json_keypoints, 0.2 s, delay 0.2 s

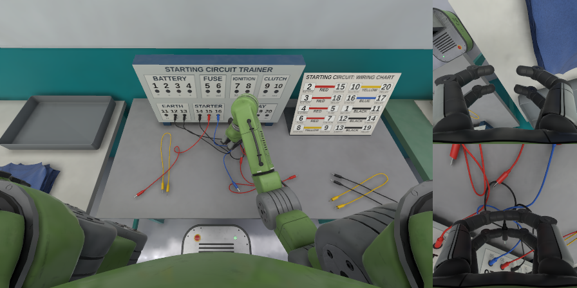R 494 -74 915, 7 6 -100, -63 78 0, 0, tips 18 -5 128, 18 4 128, -18 10 131, -18 -11 131. L 252 643 976, 7 -4 -100, 45 89 -1, 33, tips 19 25 131, 18 -24 131, -18 -24 131, -18 24 131. Base. Head 0 60. Camera 99 3 1593, 50 0 -87, 0 -100 0
{"right": {"points": [485.4, -81.0, 1035.0, 500.1, -82.1, 915.5, 487.6, -66.5, 915.5], "thumb": [17.7, -5.1, 128.5], "index": [18.4, 4.4, 127.6], "middle": [-18.4, 10.3, 130.8], "ring": [-18.4, -11.4, 131.4]}, "left": {"points": [243.8, 648.1, 1095.7, 263.6, 667.1, 975.9, 239.7, 619.7, 976.2], "thumb": [18.8, 24.8, 130.8], "index": [18.4, -24.4, 130.8], "middle": [-18.4, -24.3, 130.7], "ring": [-18.4, 24.2, 130.6]}, "base": [0.0, 0.0, 0.000], "head": [0.001, 1.047]}

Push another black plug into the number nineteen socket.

{"right": {"points": [489.9, -171.0, 1049.2, 503.0, -178.1, 929.7, 498.5, -158.4, 929.7], "thumb": [18.1, 9.8, 116.8], "index": [18.4, -17.7, 110.7], "middle": [-18.4, -17.2, 108.8], "ring": [-18.4, 17.4, 108.9]}, "left": {"points": [244.0, 647.9, 1095.8, 263.7, 666.9, 976.0, 239.9, 619.7, 976.2], "index": [18.4, -23.9, 130.7], "middle": [-18.4, -24.0, 130.5], "ring": [-18.4, 23.8, 131.0]}}
